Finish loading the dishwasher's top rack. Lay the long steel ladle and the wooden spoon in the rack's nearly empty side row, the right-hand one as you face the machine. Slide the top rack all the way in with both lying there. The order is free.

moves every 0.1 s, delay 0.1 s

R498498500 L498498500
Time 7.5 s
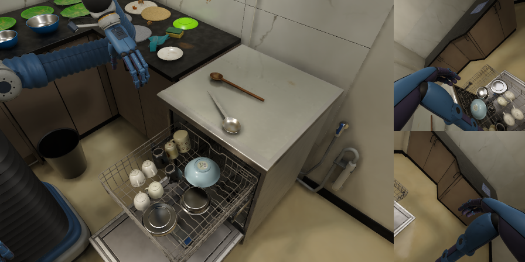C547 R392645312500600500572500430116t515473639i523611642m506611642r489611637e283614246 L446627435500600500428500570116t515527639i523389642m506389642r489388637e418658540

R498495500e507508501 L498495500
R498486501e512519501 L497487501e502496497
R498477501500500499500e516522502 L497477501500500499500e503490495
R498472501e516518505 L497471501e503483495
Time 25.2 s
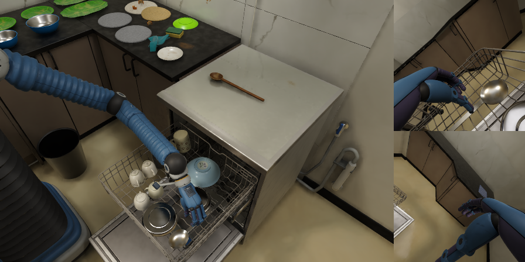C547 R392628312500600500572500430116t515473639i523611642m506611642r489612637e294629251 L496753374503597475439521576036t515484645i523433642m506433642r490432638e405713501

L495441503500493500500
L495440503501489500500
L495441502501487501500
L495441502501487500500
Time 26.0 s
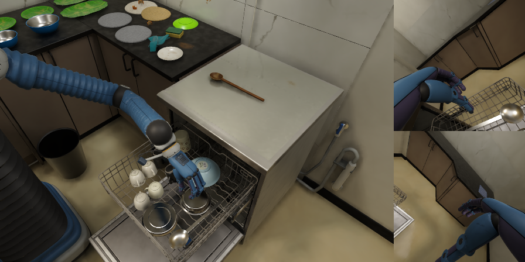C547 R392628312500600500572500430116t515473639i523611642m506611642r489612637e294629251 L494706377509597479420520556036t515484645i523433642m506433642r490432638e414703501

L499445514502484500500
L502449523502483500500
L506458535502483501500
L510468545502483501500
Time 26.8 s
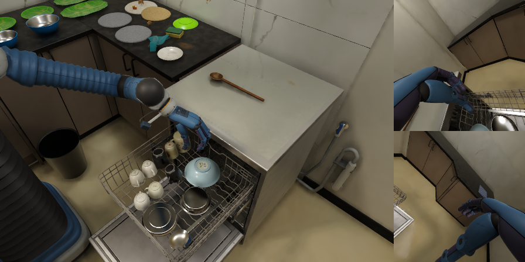C547 R392628312500600500572500430116t515473639i523611642m506611642r489612637e294630251 L500675403516598488403518515036t515484645i523433642m506433642r490432638e420692507

L515497554502487500500
L515497554502487500500
L515497554502486500500
L515497554502486500500
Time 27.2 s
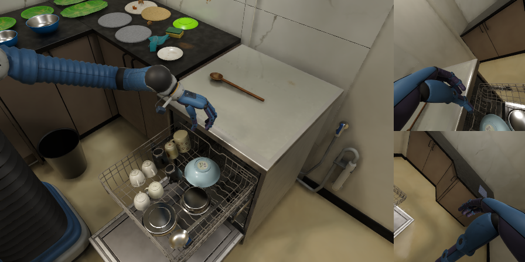C547 R392628312500600500572500430116t515473639i523611642m506611642r489612637e294630251 L507674426517598493402517496036t515484645i523433642m506433642r490432638e415689518

L515497554502486500500
L514497554502487500500
L515497554502487500500e491496515
L515497554502487500500e492495514
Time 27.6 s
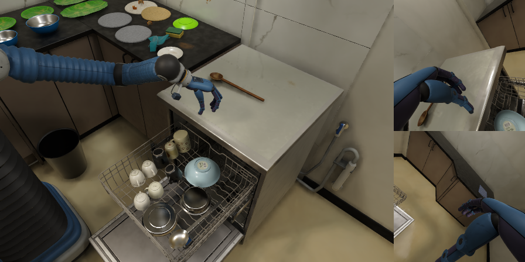C547 R392628312500600500572500430116t515473639i523611642m506611642r489612637e294630251 L513674449518598498404517477036t515484645i523433642m506433642r490432638e411688525

L515498555502486500500e493496511
L515498554502486500500e494497509
L515497554502486500500e496496508
L515497554502486500500e497496507
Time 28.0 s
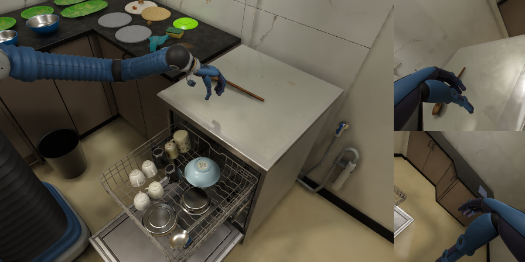C547 R392628312500600500572500430116t515473639i523611642m506611642r489612637e294629251 L520674472517598503410517459036t515484645i523433642m506433642r490432638e407687530

L515497554502486500500e498494507
L516498554502486500500e500492506
L520503551502486500500e503491503
L524510547502485500500e506491500
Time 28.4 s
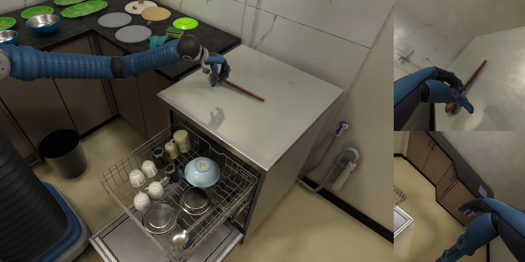C547 R392628312500600500572500430116t515473639i523611642m506611642r489612637e294630251 L527674494516598508420517443036t515484645i523433642m506433642r490432638e406684533

L526516537502486500500e510490496
L526519526502488499500e512491493
L523519516501490499500e512493491
L517516509501493499500
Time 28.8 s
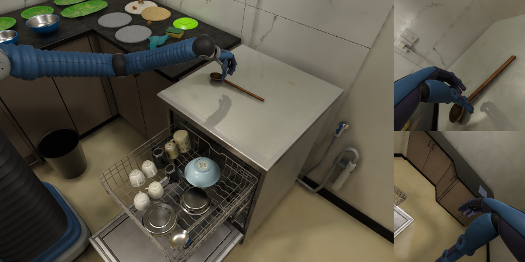C547 R392628312500600500572500430116t515473639i523611642m506611642r489612637e294630251 L538680510513598513433518428036t515484645i523433642m506433642r490432638e410680532

L509509503501496499500
hold
hold
L499497500
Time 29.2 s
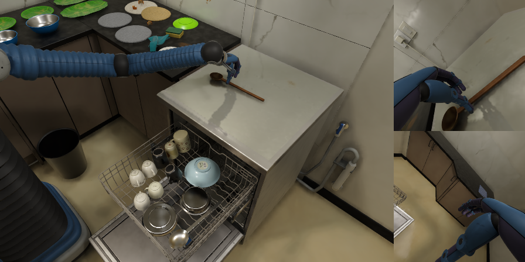C547 R392628312500600500572500430116t515473639i523611642m506611642r489612637e294630251 L543685513513598514438519424036t515484645i523433642m506433642r490432638e412679530

hold
L500503500
L502512499500499500500
L503517498
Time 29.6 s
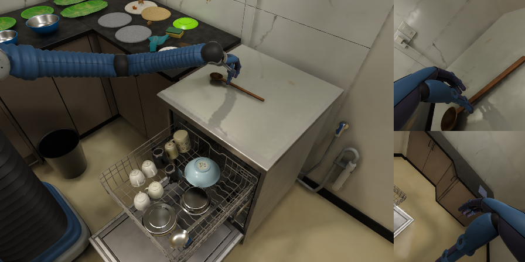C547 R392628312500600500572500430116t515473639i523611642m506611642r489612637e294630251 L544687513513598514438519424036t515484645i523433642m506433642r490432638e412679530

L501514499500499500500
L499508500
L498502500
hold
